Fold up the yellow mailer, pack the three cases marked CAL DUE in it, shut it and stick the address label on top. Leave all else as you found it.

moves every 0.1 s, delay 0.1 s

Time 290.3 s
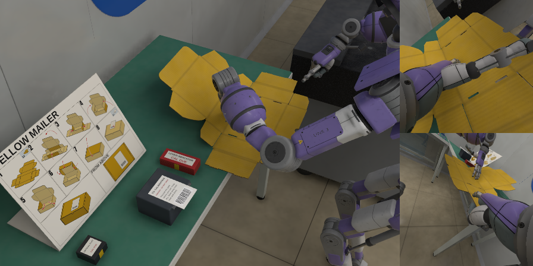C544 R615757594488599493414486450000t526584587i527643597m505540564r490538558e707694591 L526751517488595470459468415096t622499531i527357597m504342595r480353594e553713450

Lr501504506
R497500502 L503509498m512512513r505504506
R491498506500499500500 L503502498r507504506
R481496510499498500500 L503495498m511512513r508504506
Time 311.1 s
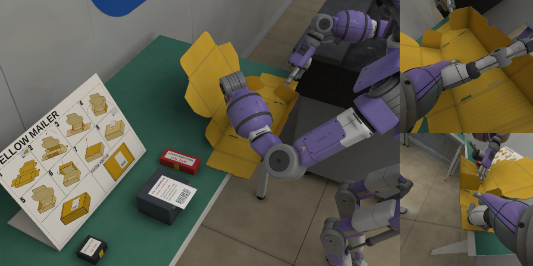C544 R595752587497600500424498435000t526584587i527644596m505540564r490538558e682707598 L531751513490595469464467413096t622499531i527356596m504340593r482353595e556715445

R534524509493513511500 Li499500500r502504505
R533524508493513511500 Li499500499r502505507
R533524508493513510500 Li500499498
R532524508494512510500 Li500500499m507512514r502506507
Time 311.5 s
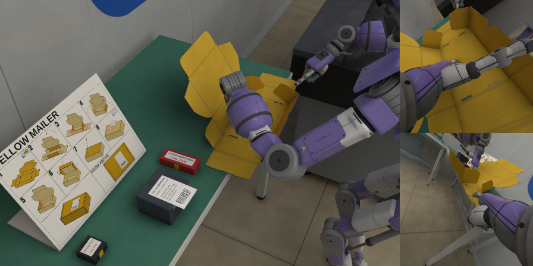C544 R609761591479597491415477453000t526584587i527643597m505540564r490538558e704705586 L531751513490595469464468412096t622499531i526356596m505340593r482354597e556715445

R527520506495510509500 Li500500501r501503503
R519514503496508506500 Lr501498497
R511509502497505503500 Lr500496494
R503504501
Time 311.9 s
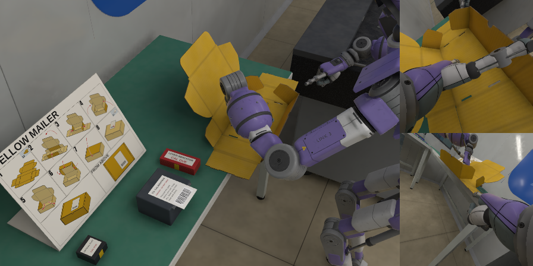C544 R619768593465593488413463468000t526584587i527643597m505540564r490538558e712712570 L531751513489595469464467413096t622499531i526356596m504340593r482354596e556715445

R500502500 Li501500500m507512514r500499498
Li502498497m507512514r500502503
Li502496494r500503504
Li502496494m507511514r500503504
